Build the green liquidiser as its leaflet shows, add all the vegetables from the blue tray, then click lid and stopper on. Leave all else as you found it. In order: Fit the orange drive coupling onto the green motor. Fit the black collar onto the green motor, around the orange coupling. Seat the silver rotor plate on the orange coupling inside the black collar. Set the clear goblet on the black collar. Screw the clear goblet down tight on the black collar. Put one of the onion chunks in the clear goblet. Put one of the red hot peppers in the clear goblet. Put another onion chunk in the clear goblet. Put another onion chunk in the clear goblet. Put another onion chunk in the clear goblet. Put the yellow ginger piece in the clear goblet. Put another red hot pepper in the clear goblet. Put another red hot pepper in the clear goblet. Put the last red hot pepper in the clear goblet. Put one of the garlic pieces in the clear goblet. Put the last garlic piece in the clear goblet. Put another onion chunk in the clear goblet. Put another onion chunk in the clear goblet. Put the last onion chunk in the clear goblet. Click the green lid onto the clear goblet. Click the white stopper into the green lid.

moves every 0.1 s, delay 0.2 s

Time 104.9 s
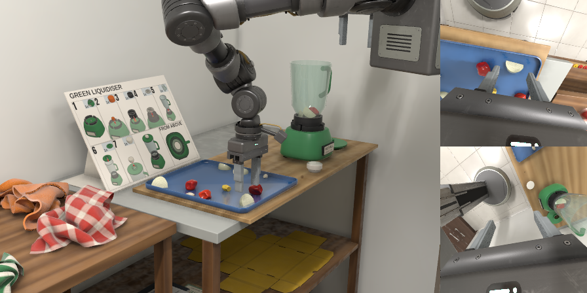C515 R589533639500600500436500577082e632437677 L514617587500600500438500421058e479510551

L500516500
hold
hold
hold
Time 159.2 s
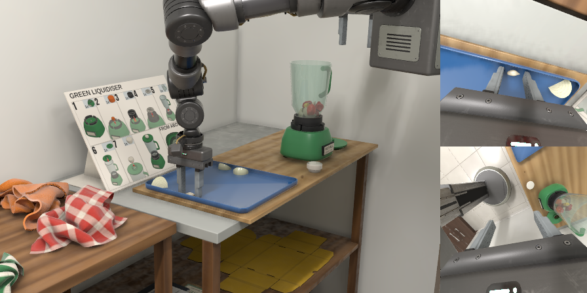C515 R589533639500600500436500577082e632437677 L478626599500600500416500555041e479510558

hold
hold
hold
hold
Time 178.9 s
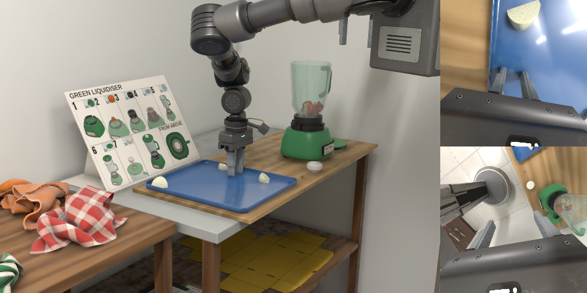C515 R589533639500600500436500577082e633438677 L509626644500600500440500420031e491520599

hold
hold
L501489500500500500533
L501478500
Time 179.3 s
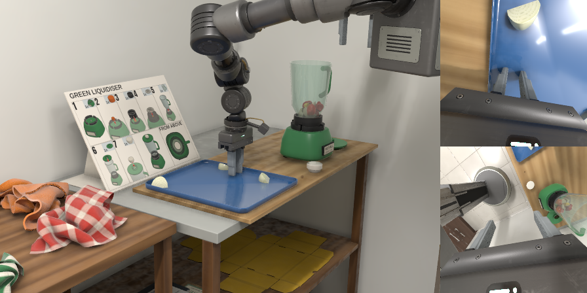C515 R589533639500600500436500577082e633438677 L509626644500600500440500420025e491520599

L500474500
L500478499e495484499
L500487500
L500495500
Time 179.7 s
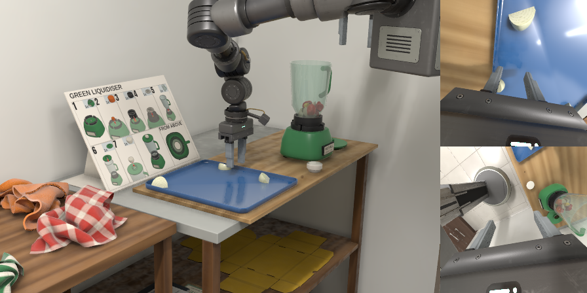C515 R589533639500600500436500577082e633438677 L509618644500600500440500420053e490516597

hold
hold
L506500497500497500500
L513500492500493501497
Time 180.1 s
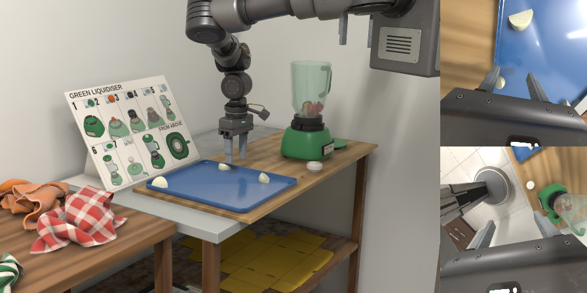C515 R589533639500600500436500577082e633438677 L509616644500600500440500420058e489513597

L521500487500488501500
L526500485500484500500
L529500483500482499500
L528500483500482500500
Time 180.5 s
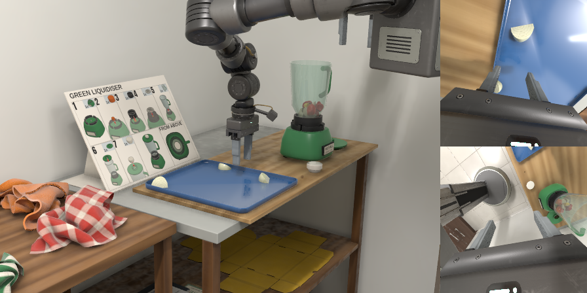C515 R589533639500600500436500577082e633438677 L515616641499600500450500413055e489514597

L528500483500483500500
L527500485500485500500
L521500487500488499500
L515500491500491500500
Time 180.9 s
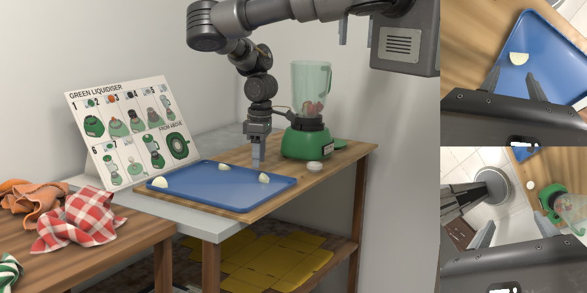C515 R589533639500600500436500577082e633438677 L526616634500600500473500404055e489518595

L507500495
hold
hold
L500510501499500499497
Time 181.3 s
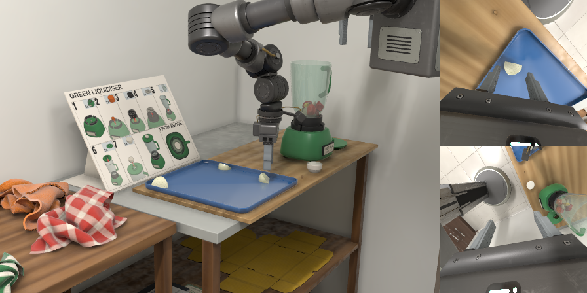C515 R589533639500600500436500577082e633438677 L531616631499600501484500401055e490520596

L500520501
L500522500500500500500
L499517500e503508500
L499512498
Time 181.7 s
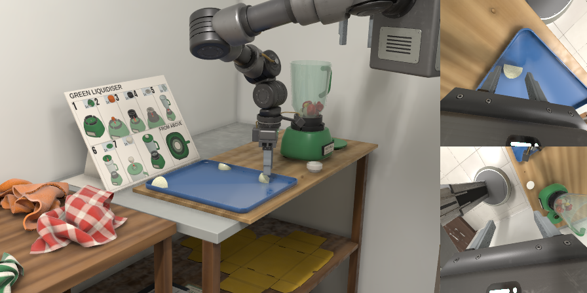C515 R589533639500600500436500577082e633438677 L531621631500600499484499401052e491523596

L500509498
hold
L500502500
L500500500
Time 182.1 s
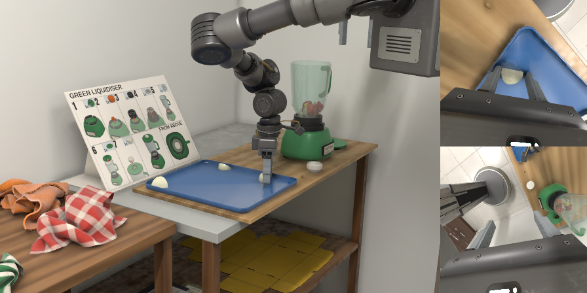C515 R589533639500600500436500577082e633438677 L531626630500600500484500401052e492525596

L500500500500500500487
hold
hold
hold
hold
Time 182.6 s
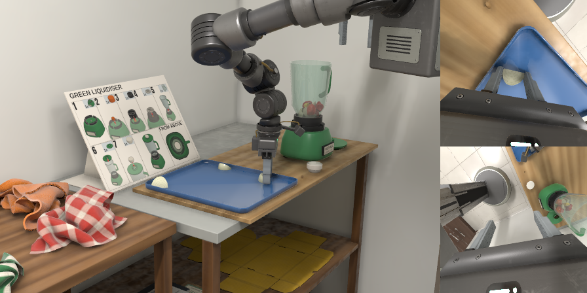C515 R589533639500600500436500577082e633438677 L531626630500600500484500401044e492526595

L500500500500500500492
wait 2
L501487499
L501472500
L503457507
L508450513e498466517
L513448522e504457529
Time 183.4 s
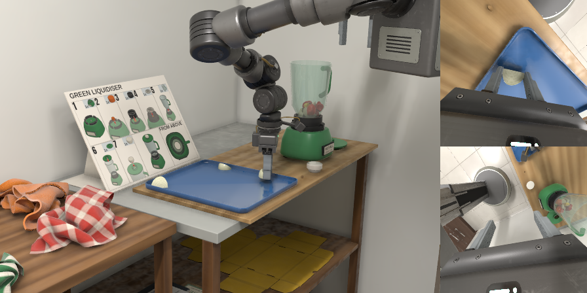C515 R589533639500600500436500577082e633438677 L531621630500600500484500401044e490523595

L516450528e511451537
L518452532e516448539
L519452532e517452533
L518452532e520452529
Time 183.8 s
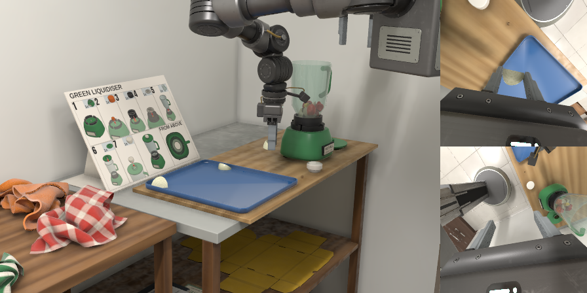C515 R589533639500600500436500577082e633438677 L535601638500600501484501401044e492507605

L517452532e521455525
L517453531e523454522
L518453531e525454519
L518452532e527456517
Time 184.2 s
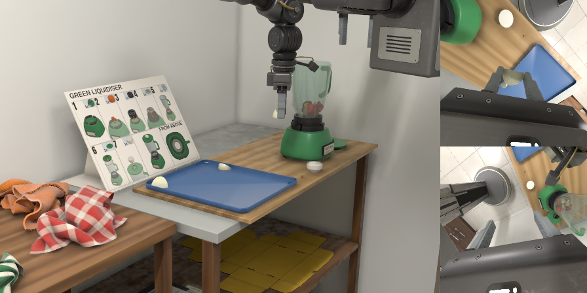C515 R589533639500600500436500577082e633438677 L543582651500600500484500401044e499487617

L518453532e526463514
L519454533e530461513
L519455534e535462514
L521460538e538471517
